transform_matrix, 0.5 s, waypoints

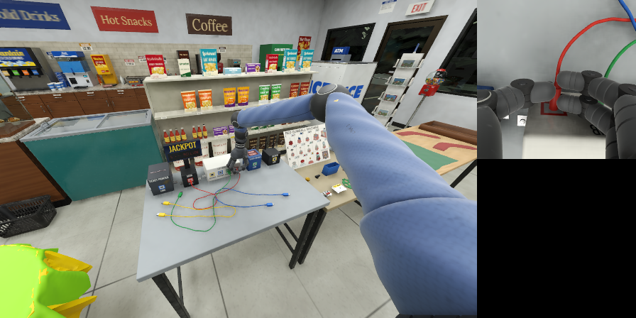R 937 -217 48, -4 9 -99, -22 97 10, 0, tips 0 -13 159, 15 9 160, -15 11 161. Base. Head -14 33. Camera 146 -27 686, 81 -20 -55, -24 -97 0
matrix: -0.974 -0.224 -0.043 0.937 -0.227 0.969 0.093 -0.217 0.020 0.101 -0.995 0.048; gripper: 0.000; thumb: 0.000 -0.013 0.159; index: 0.015 0.009 0.160; middle: -0.015 0.011 0.161
base: 0.000 0.000 0.000
head: -0.244 0.580

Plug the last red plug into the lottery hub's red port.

matrix: -0.973 -0.225 -0.045 0.936 -0.228 0.969 0.093 -0.217 0.022 0.101 -0.995 0.050; gripper: 0.025; thumb: 0.000 -0.026 0.160; index: 0.015 0.025 0.160; middle: -0.015 0.024 0.160
